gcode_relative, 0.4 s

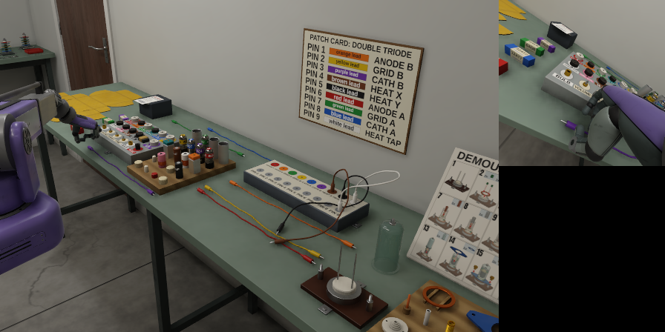R 623 577 36, 8 10 -99, 96 -29 4, 7, tips 17 29 104, 18 66 105, 6 36 87, -9 32 79, -18 32 70. Base. Camera -248 -913 708, 70 56 -43, 63 -78 1

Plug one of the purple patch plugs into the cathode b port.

G91 G1 X-0.3 Y1.2 Z-8.3 A0.3 B-0.4 C6.6 S5.5
M100 (thumb) 0.0 0.2 0.0
M100 (index) 0.1 -0.9 0.0
M100 (ring) 0.1 -0.8 -0.9
